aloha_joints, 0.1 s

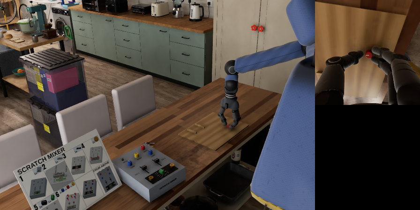R joints 87 67 -108 100 -69 -5 -61, 678 -546 33, 1 1 -100, -100 -5 -1, 22, tips 0 -23 176, 15 21 178, -15 22 178. Torso joints 876. Base. Camera -265 1044 1087, 62 -64 -45, -73 -68 -5
[1.522, 1.173, -1.879, 1.739, -1.210, -0.079, -1.065, 0.14, 0.000, -0.023, 0.176, 0.015, 0.021, 0.178, -0.015, 0.022, 0.178, 0.876, 0.000, 0.000, 0.000]

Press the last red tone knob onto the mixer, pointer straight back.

[1.519, 1.173, -1.879, 1.740, -1.207, -0.082, -1.065, 0.14, 0.000, -0.022, 0.176, 0.015, 0.021, 0.178, -0.015, 0.022, 0.178, 0.876, 0.000, 0.000, 0.000]
